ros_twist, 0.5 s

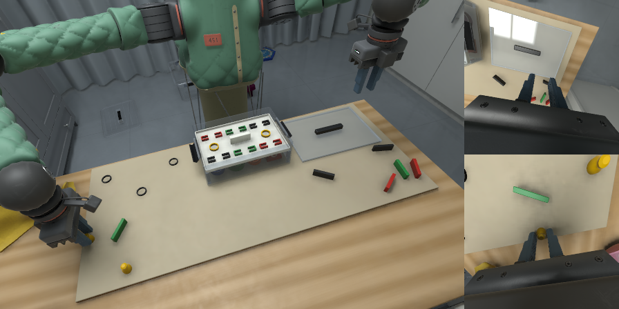R 792 -463 37, 0 0 -100, 100 9 0, 22. L 613 299 183, 0 0 -100, -8 100 0, 28. Camera 1120 -127 587, -66 7 -74, 19 98 -8

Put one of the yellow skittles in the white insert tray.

right_twist: {linear: {x: -0.010, y: 0.022, z: 0.036}, angular: {x: 0.00, y: 0.00, z: 0.00}}
right_gripper: {position: 0.008}
left_twist: {linear: {x: 0.000, y: -0.001, z: 0.000}, angular: {x: 0.00, y: 0.00, z: 0.00}}
left_gripper: {position: 0.028}
